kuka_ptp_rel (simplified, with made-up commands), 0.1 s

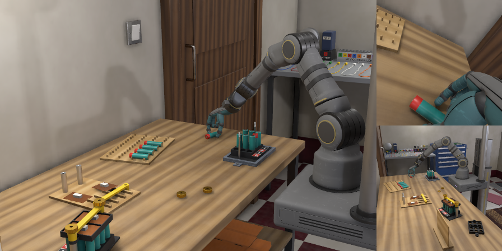R joints 28 33 -2 96 53 24 -48, 556 -191 15, 9 26 -96, 94 -35 0, 19, tips 12 17 104, 13 62 106, 6 36 59. Torso joints 460. Base. Camera -227 1263 573, 50 -81 -30, -86 -52 -3

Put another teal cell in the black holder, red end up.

PTP_REL {A1 -4.13, A2 -0.15, A3 -3.51, A4 0.05, A5 -3.80, A6 -1.06, A7 3.66}
GRIP(19.9)
